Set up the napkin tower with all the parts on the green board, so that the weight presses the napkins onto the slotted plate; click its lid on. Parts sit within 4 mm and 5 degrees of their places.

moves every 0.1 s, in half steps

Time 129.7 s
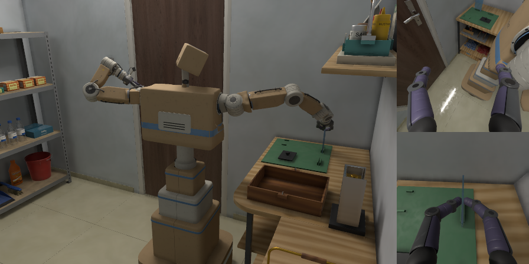C519 R693655704534562571590500457000t500491646i500507646e619587639 L414600742580560504511492401126t500575646i500426647e347593693

R498480500t500526485i500464475
R498470500
R498458498t500524485
R498444500t500523486
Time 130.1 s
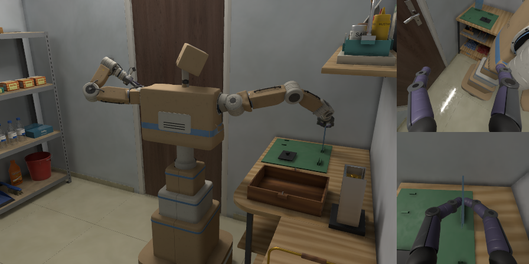C519 R694649704534562571590500457000t500493645i500507646e618584639 L414600741580560504511492401126t500575646i500426647e347593693

R496436500
R496442500
R498456498
R498474498
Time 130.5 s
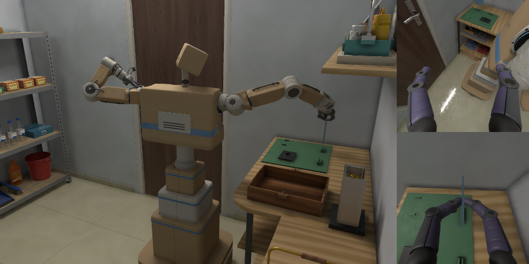C519 R693639704534562571590500457000t500493645i500507646e617577638 L414600742580560504511492401126t500575646i500426647e347593693

hold
hold
R498496500
hold
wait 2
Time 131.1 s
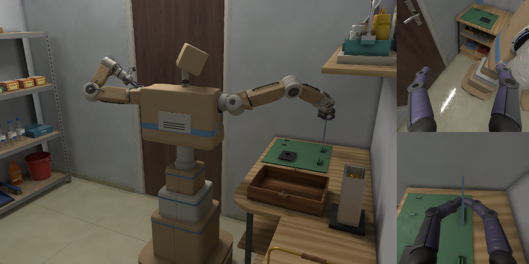C519 R693638704534562571590500457000t500493645i500507646e616577638 L414600742580560504511492401126t500575646i500426647e347593693

B495499500
B486497501
B476494501
R497494492 B467491501
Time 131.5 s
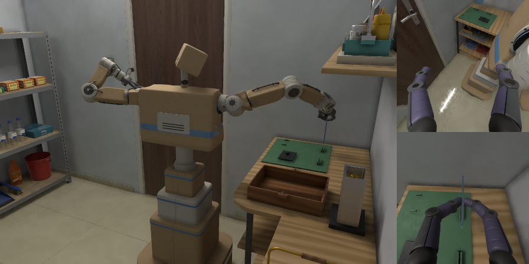C519 R692638698534562571590500457000t500493645i500507646e615577633 L412601735580560504511492401126t500575646i500426647e346593687

B457489502
B450487502
B443485502
B439484502
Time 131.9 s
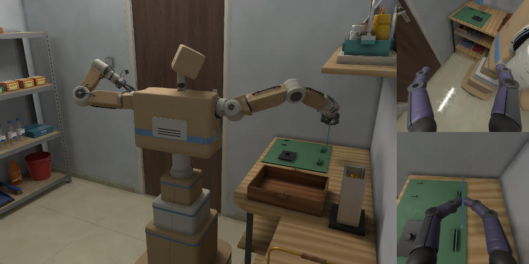C519 R688638676533562571591500457000t500493645i500507646e612577612 L408600711580560505512492401126t500575646i500426647e343593665

B436484503
B433483503
B434483503
B434483502
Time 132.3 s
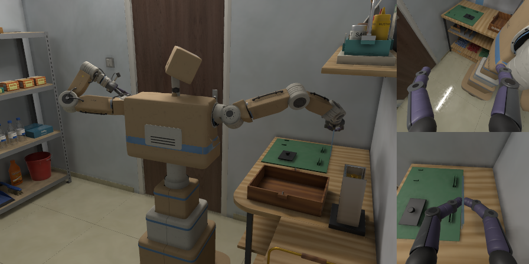C519 R683638649533562572591500458000t500493645i500507646e608577585 L403600682580560506513492401126t500575646i500426647e338593636

B437484502
B440484503
B446486503
B453488502
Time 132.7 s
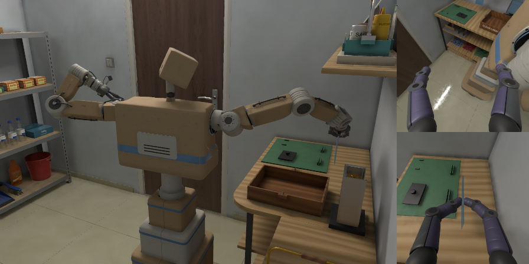C519 R679638626532562572591500459000t500493645i500507646e604577561 L399600656580560506513493401126t500575646i500426647e334593609

B463490501
B471492501
B481495501
B491498500
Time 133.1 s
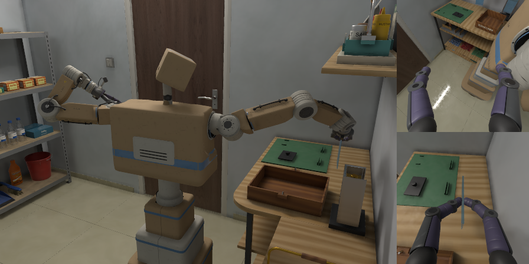C519 R678638615532562572591500459000t500493645i500507646e602577548 L397600644580560507514493401126t500575646i500426647e332593596

hold
hold
hold
hold
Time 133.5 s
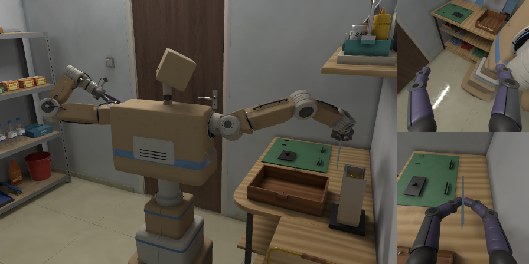C519 R678638615532562572591500459000t500493645i500507646e602577547 L397600645580560506514492401126t500575646i500426647e332593595

hold
R494488487
R491478475
R486460454
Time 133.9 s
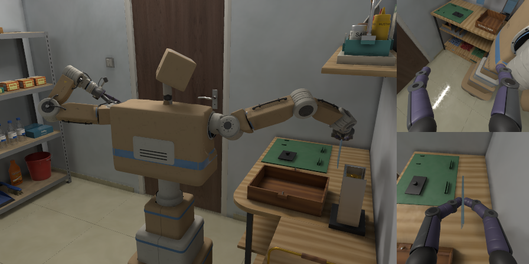C519 R677636612532562572591500459000t500493645i500507646e601575545 L397600645580560506514492401126t500575646i500426647e332593595

R482446435500502498500
R479434418
R475430412500502500500
R476430410500502500500
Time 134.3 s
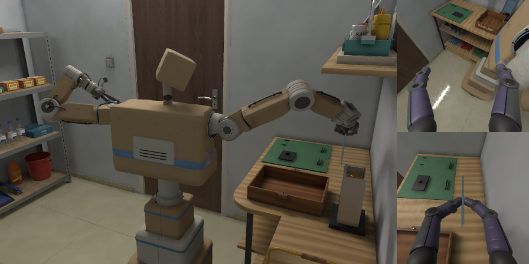C519 R673623595534561572590499457000t500493645i500507646e595565535 L397600645580560506514492401126t500575646i500426647e332593595

R478430410498502500500
R478430410498502500500
R476428408
R474430408500502500500
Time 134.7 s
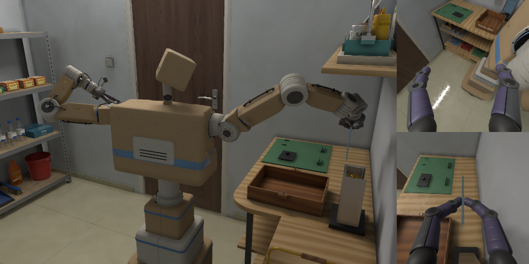C519 R668609576536561571590499456000t500493645i500507646e585557524 L397600645580560506513492401126t500575646i500426647e332593595

R476434408
R475440404500502498500
R476450396
R474466394
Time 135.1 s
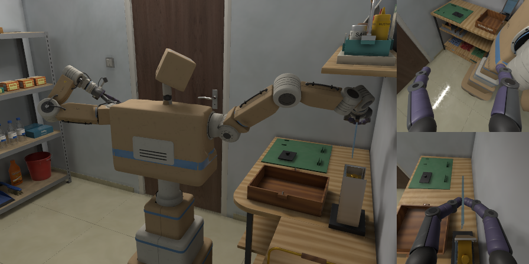C519 R663598555538560571589498454000t500493645i500507646e577556514 L397600645580560506513492401126t500575646i500426647e332593595

R474480394498502500500
R473490398
R476498408498502500500
R483502431
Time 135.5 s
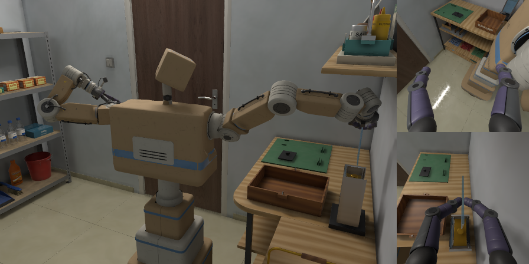C519 R658597534539560570588498453000t500493645i500507646e572560504 L397600645580560506513492401126t500575646i500426647e332593595

R489500458
R494498483500500500500
hold
hold
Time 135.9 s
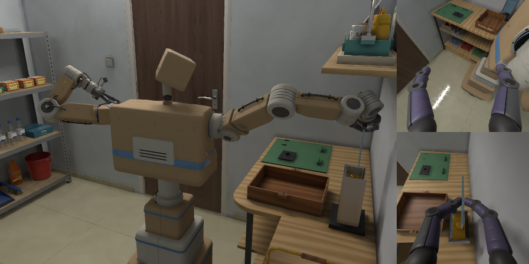C519 R657597531539560570588498453000t500493645i500507646e571562502 L397600645580560506514492401126t500575646i500426647e332593595

hold
hold
hold
R500498502
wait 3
R501498490
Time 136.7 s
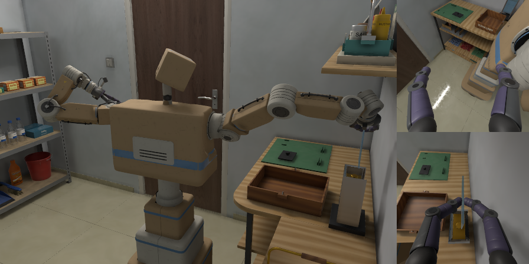C519 R657597531539560570588498453000t500493645i500507646e571562502 L397600645580560506514492401126t500575646i500426647e332593595

R503498474502500500500
R507500450504498501500
R509504437506498501500
R506514452
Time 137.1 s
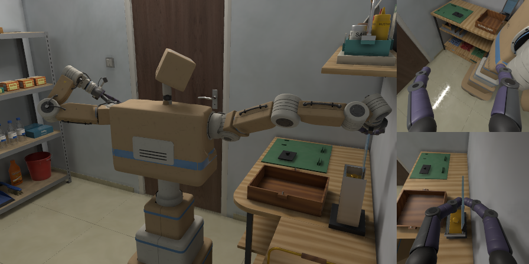C519 R659598521538558572589499454000t500493645i500507646e575572499 L397600645580560506513492401126t500575646i500426647e332593595

R503518478
R501510494
R498500500500500500500
hold
